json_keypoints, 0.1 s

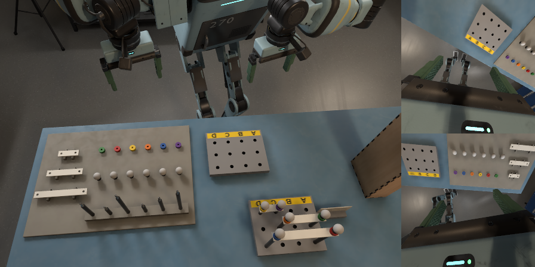R 365 -415 374, 0 0 -100, 0 -100 0, 110. L 429 -47 321, 0 0 -100, 0 -100 0, 110. Base. Camera 898 -448 923, -49 20 -85, 37 93 0
{"right": {"points": [364.4, -414.5, 494.1, 364.7, -349.7, 374.0, 364.8, -479.7, 374.1]}, "left": {"points": [429.3, -46.8, 440.9, 429.5, -112.0, 320.9, 429.4, 18.0, 320.8]}, "base": [0.0, 0.0, 0.000]}

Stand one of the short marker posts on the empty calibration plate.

{"right": {"points": [364.6, -415.0, 493.9, 365.0, -350.0, 373.9, 365.0, -480.0, 374.0]}, "left": {"points": [429.6, -46.7, 440.7, 429.8, -111.8, 320.8, 429.7, 18.2, 320.6]}, "base": [-3.8, -31.4, 0.021]}
